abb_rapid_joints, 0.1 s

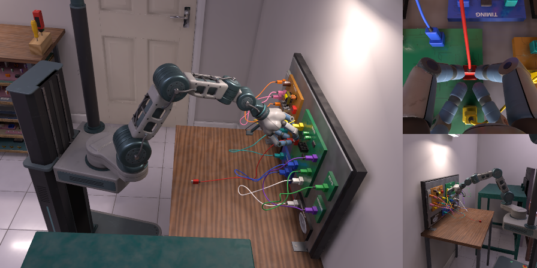R joints 30 -63 22 93 18 13 -36, 757 156 275, 79 15 -60, 28 78 56, 24, tips 0 -23 155, 22 0 155, 0 20 157, -20 0 157. Torso joints 581. Base. Camera 528 -918 1068, -9 78 -62, 98 18 9
MoveAbsJ [30.0,-63.3,22.3,93.4,18.4,12.8,-35.5], vmax, fine, tool0;
g_MoveTo 23.7;
Set_thumb [0.0,-22.6,155.4];
Set_index [22.3,0.0,155.1];
Set_middle [0.0,20.1,157.2];
Set_ring [-19.8,0.0,157.1];
Set_torso [580.9];
Set_base [0.0,0.0,0.0];

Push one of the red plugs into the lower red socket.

MoveAbsJ [29.3,-62.1,23.8,91.7,18.1,12.4,-35.8], vmax, fine, tool0;
g_MoveTo 8.6;
Set_thumb [0.0,-2.2,145.7];
Set_index [-11.8,0.0,133.0];
Set_middle [0.0,20.5,157.3];
Set_ring [-19.2,0.0,156.6];
Set_base [0.1,0.0,0.0];
